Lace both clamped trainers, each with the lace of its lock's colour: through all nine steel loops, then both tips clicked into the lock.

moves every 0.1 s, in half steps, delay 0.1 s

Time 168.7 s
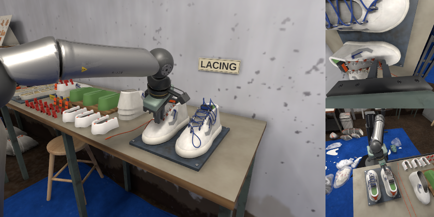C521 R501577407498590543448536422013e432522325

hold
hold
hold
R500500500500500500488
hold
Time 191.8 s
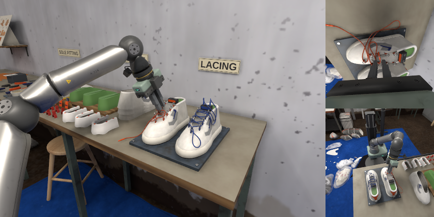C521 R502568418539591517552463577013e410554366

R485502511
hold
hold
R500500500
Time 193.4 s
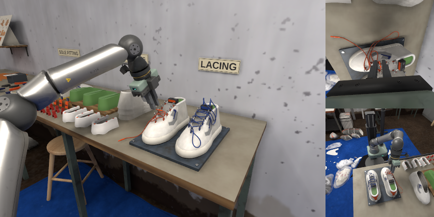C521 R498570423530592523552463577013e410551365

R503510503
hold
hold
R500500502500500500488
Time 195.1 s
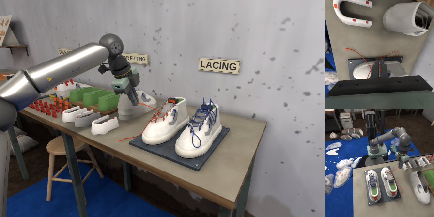C521 R476567429524593529529465589003e398549359

R397480526503472523500e500476475
R428488517501472521500e514480485
R483516504486466505500e525496508
R531546489473458485500e526514529
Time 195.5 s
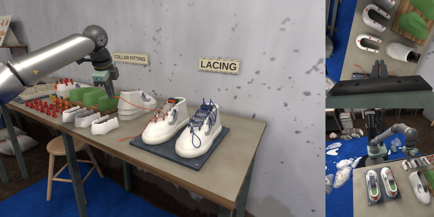C521 R453563434503595532512468594003e397545353

R565578479467456475500e514528534
R577596469469454474500e500534533
R571604462477442476500e484524515
R554600457484432482500e475508494
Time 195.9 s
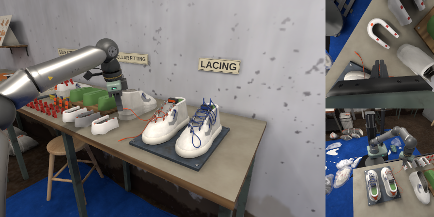C521 R465578430510599513477490597003e400550360

R524576459492440490500e474490479
R501550463497454497500e474482471
R486524474500474498500
R483508486500492500510
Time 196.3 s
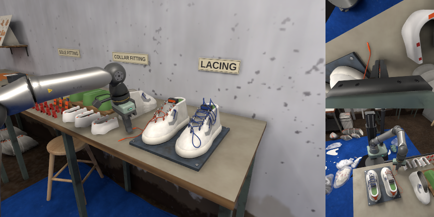C521 R471595421513599511437500578003e395549356

R489500493
R499500498
hold
R500498500
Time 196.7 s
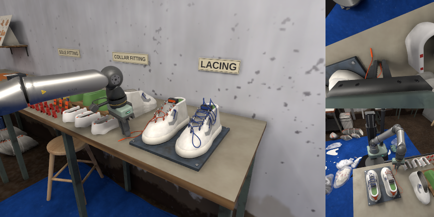C521 R469597419513598512434500575013e393548354

R500484500498500501500
R503470503497500503500
R525472523502500499500
R544480540506500493500
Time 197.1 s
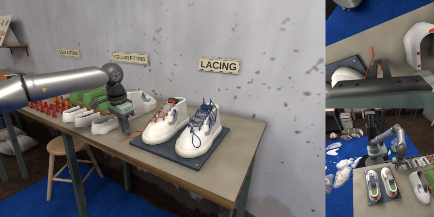C521 R469593419512599510434500575013e395547354

R532490528506500493500
hold
hold
R502500500
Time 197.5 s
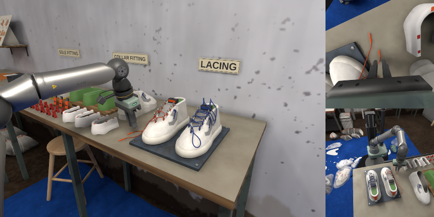C521 R475590425515598514434500575013e399547357

R500502500
R500514502500494500500e497506503
R497524503500488500500e495506503
R498526501500490500500e493506502
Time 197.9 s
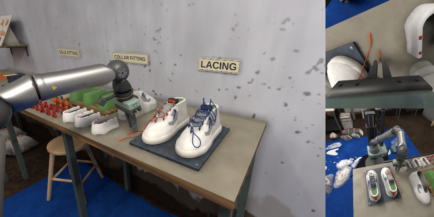C521 R475593425515598514432500573013e399548358

R498524500e493504502
R500518502
R500508500
hold
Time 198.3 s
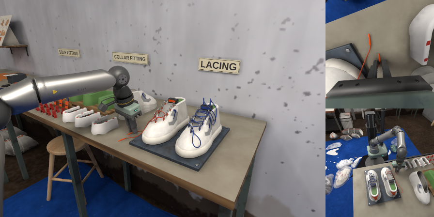C521 R475597425515598515430500571013e398549358

R500500500
R500500500500500500487
hold
hold
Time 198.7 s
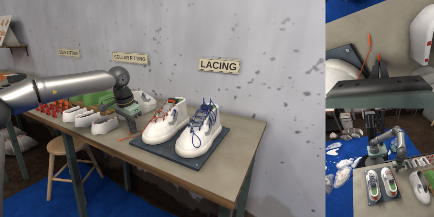C521 R475597425515598515430500571004e398549358

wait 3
R500476500
R501450502500496498500
R507434504504470491500
R518432509509440480500e513462464
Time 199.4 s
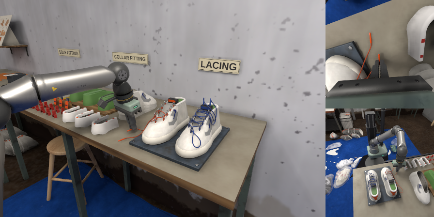C521 R475592425515598515429500570004e399547357

R534434514512424474500e524458461
R545442519513420472500e540456462
R552448517512420474500e553454461
R551454512512418474500e561456461
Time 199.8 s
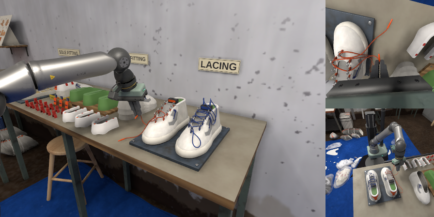C521 R482578428519593532404511525004e405538349

R543462502510416476500e563460460
R533468492508416477500e564468464
R526472486501416480500e565480479
R521476480496414483500e567494496
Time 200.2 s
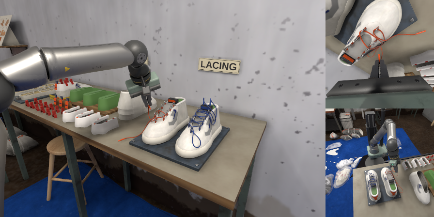C521 R491569429509587549411529465004e419529341

R524482479494414484500e569504511
R528488478494416484500e571514519
R536500480498428493500e577524529
R539512483499444504500
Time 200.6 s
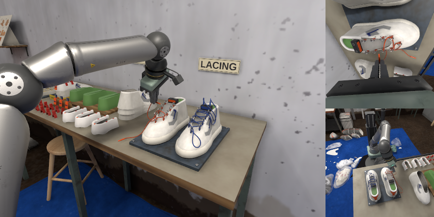C521 R497564425490589545454535418004e434530342

R529518493501470506500
R512518501500490502500
R501510502500498500500
R501506502
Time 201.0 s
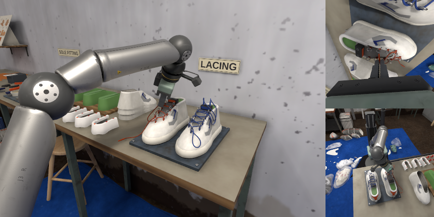C521 R503567423476589540477534409004e445535347

hold
hold
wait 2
R502500499
R507500498
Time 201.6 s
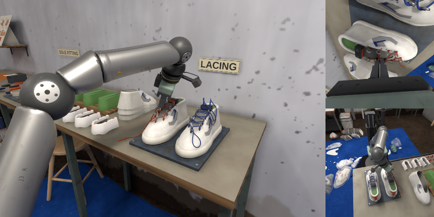C521 R503568423476589540477534409004e446535347

R509502498
R509502498500502500500
R511502498499506494500
R515504499497514487500
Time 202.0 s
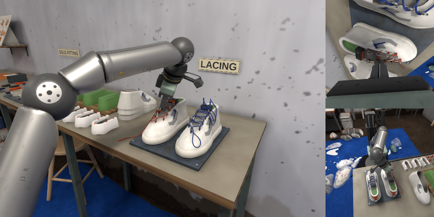C521 R505568422476589540476534409004e446535347

R516504502495534480500
R518504502492550473500e435490498
R512502501493544478500e443496505
R508502502495530486510
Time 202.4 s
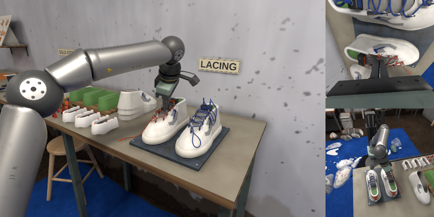C521 R508569422499592539460536415004e438533346

R506500499498516493509
hold
hold
R498498500
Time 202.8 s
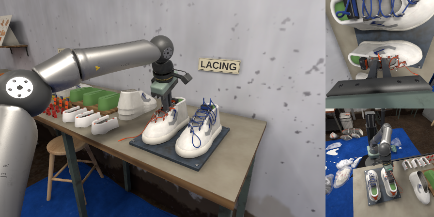C521 R509570423510593537451537421013e433533347

R497488497
R496478493500500502500
R506478485506500510500
R517484481511500515500
